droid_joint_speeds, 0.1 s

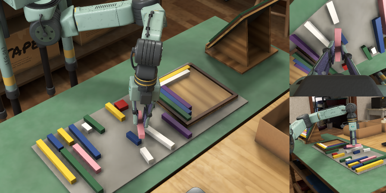R joints -54 99 78 98 -106 -99 -13, 721 13 880, -5 -8 -100, -57 -82 9, 17. Torso joints 569. Base. Camera 1419 -580 1769, -57 50 -66, 66 75 0

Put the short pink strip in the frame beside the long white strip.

[-0.39, 0.09, 0.07, -0.01, -0.20, -0.09, 1.13, 0.90, -0.006, 0.000, 0.000, 0.00]
